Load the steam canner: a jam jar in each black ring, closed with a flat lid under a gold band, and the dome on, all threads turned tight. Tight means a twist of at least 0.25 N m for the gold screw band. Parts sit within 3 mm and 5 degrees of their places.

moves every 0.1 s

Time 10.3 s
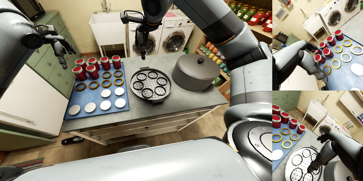C554 R503564355500600500487500599096t517487622i529606624m506607625r482607621e586550311 L415570348501600500513500401096t517513622i529394623m506393625r482393621e374573262

hold
R500498500 L500498500
R500492500e500492500 L500492500e500492500
R500484500e500484500 L500485500e500484499
R500478499e500478500 L500478499e500478500
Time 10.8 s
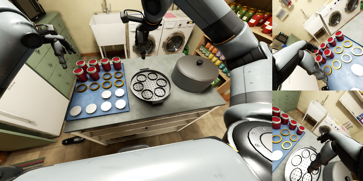C554 R503564355500600500487501599096t517487622i529606624m506607625r482607621e586552311 L415570348501600500513500401096t517513622i529394623m506393625r482393621e374574262

R500474499e499477500 L500474499e500477502
R500476500e499479501 L500475500e500479502
R500479500e500480500 L500479500e500480501
R500483500e500482500 L500482500e500482500
R500482500e500482500 L500482500e500482500
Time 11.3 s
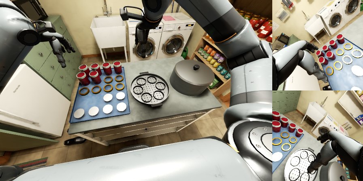C554 R503563355500600499487501599096t517487622i529606623m506607625r482607621e586550311 L415568348500600500513500401096t517513622i529394623m506393625r482393621e374573262

R500482500e500482500 L500482500e500482500
R500482500e500482500 L500483500e500482500
R500482500e500483500 L500483500e500483500
R500483500e500483500 L500483500e500483500
R500484500e501483500 L500483500e500483499
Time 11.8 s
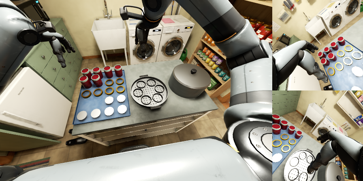C554 R503562355500600500487501599096t517487622i529606624m506607625r482607621e585550311 L415568348501600500513500401096t517513622i529394623m506393625r482393621e374573263

R500488499e502485499 L500488499e500484497
L501495499
hold
hold
R500499501
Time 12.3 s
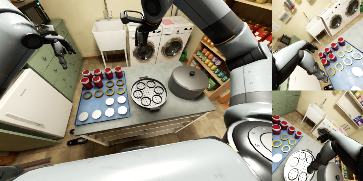C554 R503564355500600500487500599096t517487622i529606623m506607625r482607621e586550311 L415570348501600500513500401096t517513622i529394623m506393625r482393621e374573262

hold
B500500499
B499500490
B498500474
R502500500 B497500456
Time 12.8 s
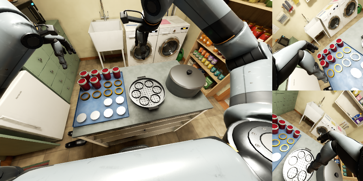C554 R503564355501600500487501599096t517487622i529606623m506607625r482607621e587550311 L416570348501600500513500401096t517513622i529394623m506393625r482393621e375573262

L503499501 B497500442
R505500500 L504499501 B496500434
L503499501 B496500431
B496500432
B496500439
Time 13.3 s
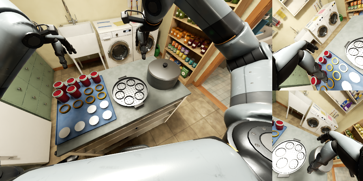C554 R503564355500600500487501599096t517487622i529606623m506607625r482607621e584550313 L416570348500600500513500401096t517513622i529394623m506393625r482393621e373573259

B496500449
B497500464
R498499500 L499500499 B499500480
L498500499
R496500500 L496501499
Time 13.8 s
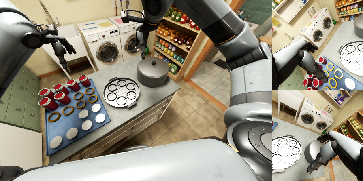C554 R503564355500600500487500599096t517487622i529606623m506607625r482607621e586550311 L415570348500600500513500401096t517513622i529394623m506393625r482393621e373573262

hold
hold
hold
R502500500 L502499500
hold
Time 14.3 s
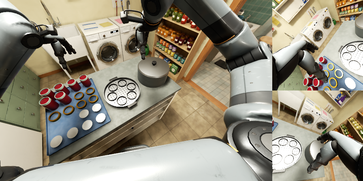C554 R503564355500600500487500599096t517487622i529606623m506607625r482607621e586550311 L415570348500600500513500401096t517513622i529394623m506393625r482393621e373573262

hold
hold
hold
hold
Lr501508501
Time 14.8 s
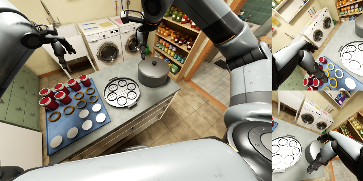C554 R503564355500600500487500599096t517487622i529606623m506607625r482607621e586550311 L415570348501600500513500401096t517513622i529394623m506393625r482393621e374573262

Lr503537497
Lr505562472
Lr504554453
Lr501526453
hold
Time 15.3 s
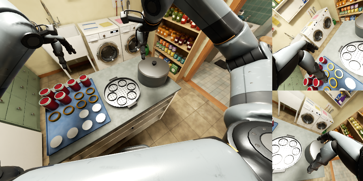C554 R503564355500600500487500599096t517487622i529606623m506607625r482607621e586550311 L415570348501600500513500401096t517513622i529394623m506393625r487460573e374573262

hold
Lr500500497
hold
Rr501492501
Rr503463497
Rr505438472
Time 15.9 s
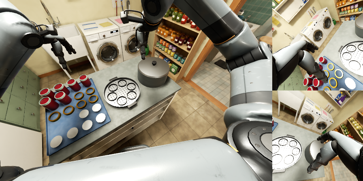C554 R503564355500600500487500599096t517487622i529606623m506607625r484580621e586550311 L415570348501600500513500401096t517513622i529394623m506393625r487460567e374573262

Rr504448451
Rr501474456
hold
Rr500498493
Rr500500495
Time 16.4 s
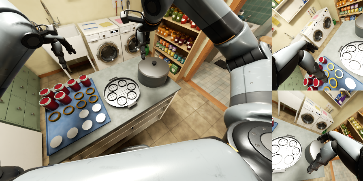C554 R503564355500600500487500599096t517487622i529606623m506607625r487539571e586550311 L415570348501600500513500401096t517513622i529394623m506393625r487460567e374573262

Rr500501495
R498501498499500502500r500501497
R495502496497500504500
R492504494496500507500e501503500
R488505491494500510500e503503498
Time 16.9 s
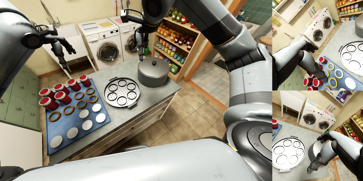C554 R499566353492600495487504599096t517487622i529606623m506607625r487540567e586552311 L415570348501600500513500401096t517513622i529394623m506393625r487460567e374573262

R485506487491501513500e504505498
R482505484488501516500e503509498
R479503481486502519500e505511497
R477501479483504522500e505510496
R476497476479505524500e507512495
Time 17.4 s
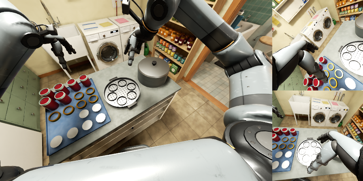C554 R487567342459587472487524596096t517487622i529606623m506607625r487540567e588556310 L415570348501600500513500401096t517513622i529394623m506393625r487460567e374573262

R476492475475507526500e508513494
R476485476471509528500e507514494
R478478478467511529500e507516493
R482472483462513530500e509517491
R487466490457514530500e510516490
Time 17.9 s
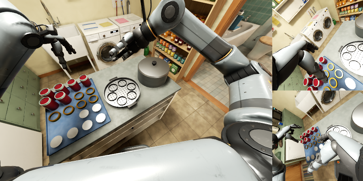C554 R473554330417527451479567571096t517487622i529606623m506607625r487540567e592563306 L415570348501600500513500401096t517513622i529394623m506393625r487460567e374573262

R494461499452516530500e509518489
R501459510448517530500e508521488
R508460523443517530500e509519487
R517466537439517530500e510518485
R525476550435517529500e510518484
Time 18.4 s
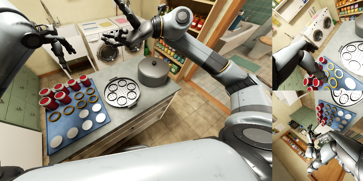C554 R477531344417444499444583497096t517487622i529606623m506607625r487540567e597572300 L415570348501600500513500401096t517513622i529394623m506393625r487460567e374573262

R533490559432517529500e509519483
R540507566429516529500e509519482
R544526568427515530500e509518481
R547544565427515530500e509516481
R548558557428515530500e508515481
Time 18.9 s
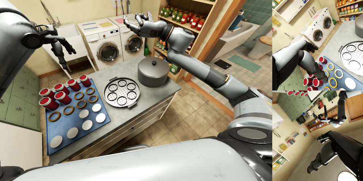C554 R502543381460474588410496457096t517487622i529606623m506607625r487540567e602580290 L415570348501600500513500401096t517513622i529394623m506393625r487460567e374573262

R545565546432514530500e507513483
R538562534439513529500e505511486
R530555523446511528500
R521547514452508526500
R515541507456506525500e500505496
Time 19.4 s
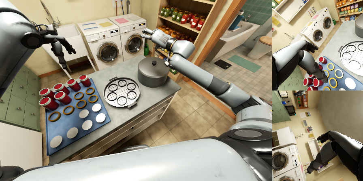C554 R519576395469551580429431517096t517487622i529606623m506607625r487540567e604585284 L415570348501600500513500401096t517513622i529394623m506393625r487460567e374573262

R511537502458505524500e499505497
R507534497460504523500e499505497
R506531493462503521500e500503497
R506528491464502518500e501501497
R506524489466502517500e502499498
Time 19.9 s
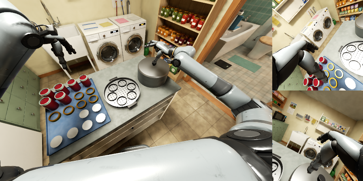C554 R522594390445576534461440570096t517487622i529606623m506607625r487540567e604587282 L415570348501600500513500401096t517513622i529394623m506393625r487460567e374573262

R506518488469501515500e503498497
R506514487472500514500e503497498
R505510486474500513500
R505506486476499512500
R503502486478498511500e503496499
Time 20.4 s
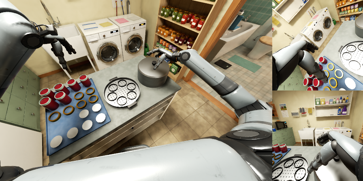C554 R524600381425566498472472592096t517487622i529606623m506607625r487540567e606586280 L415570348501600500513500401096t517513622i529394623m506393625r487460567e374573262

R501499486481498510500e503495499
R501497487483498509500e502497499
R500496488485497509500e502498498
R500495489488497508500e502498499
R500495491490498507500e501499499
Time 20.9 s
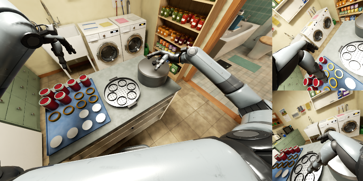C554 R524597374415547477471495596096t517487622i529606623m506607625r487540567e607584279 L415570348501600500513500401096t517513622i529394623m506393625r487460567e374573262

R500496493492498505500e501499499
R500497495494498504500e501499499
R500497496496499503500
hold
hold
hold
